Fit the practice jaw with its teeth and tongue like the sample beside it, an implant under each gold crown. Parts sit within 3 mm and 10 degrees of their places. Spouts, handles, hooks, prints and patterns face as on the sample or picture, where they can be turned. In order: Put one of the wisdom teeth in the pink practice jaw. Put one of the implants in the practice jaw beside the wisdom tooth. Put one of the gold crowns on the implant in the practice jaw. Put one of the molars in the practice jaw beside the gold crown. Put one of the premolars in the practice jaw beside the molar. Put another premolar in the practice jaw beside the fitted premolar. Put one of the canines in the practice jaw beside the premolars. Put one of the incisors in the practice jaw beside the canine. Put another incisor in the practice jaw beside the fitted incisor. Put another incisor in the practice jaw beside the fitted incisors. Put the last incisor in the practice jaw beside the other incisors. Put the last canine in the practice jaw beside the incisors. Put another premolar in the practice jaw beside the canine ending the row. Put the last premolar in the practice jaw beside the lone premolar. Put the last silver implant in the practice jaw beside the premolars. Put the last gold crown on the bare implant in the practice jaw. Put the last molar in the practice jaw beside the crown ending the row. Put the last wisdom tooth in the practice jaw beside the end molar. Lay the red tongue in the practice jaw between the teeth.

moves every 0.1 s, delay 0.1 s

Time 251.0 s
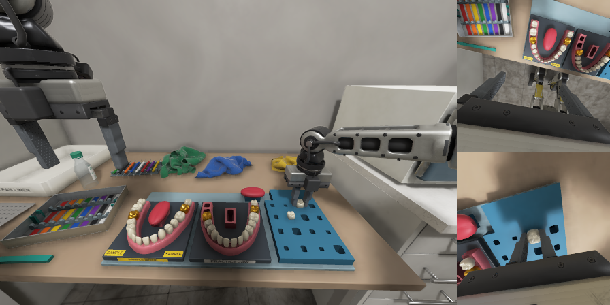C526 R555586339500600500600500494024e598515284 L439529306500600500600500497110e386499264

R500483500
R497476500
R492474499
R476477497500498500500
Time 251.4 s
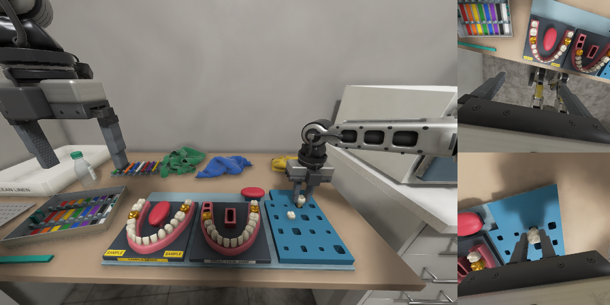C526 R555580339500600500600500494024e598513283 L439529306500600500600500497110e386499264

R459483494500497500500e478486509
R448489492500496500500
R446492492500497500500
R445494493500497500500
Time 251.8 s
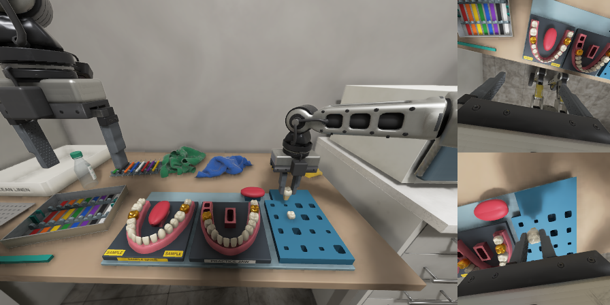C526 R540572337500600500600500498024e590507286 L439529306500600500600500497110e386499264

R444496493500497500500
R444498492500496501500
R445499492500496501500
R445500492500497500500
